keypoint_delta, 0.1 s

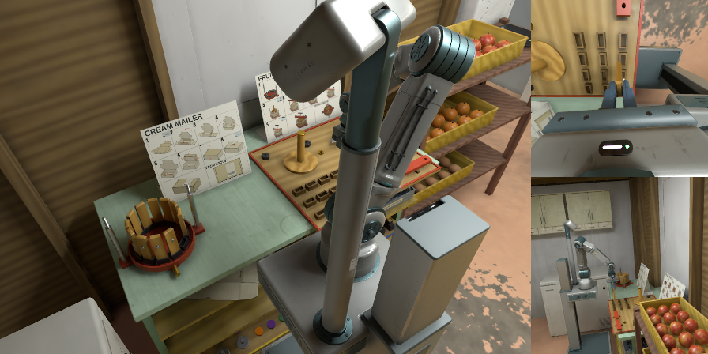R 230 804 946, 1 100 0, 58 0 -81, 11. Base. Camera 1005, -3 67 74, 100 5 0

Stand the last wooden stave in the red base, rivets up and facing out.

R438491479502499489492499509 B500500500
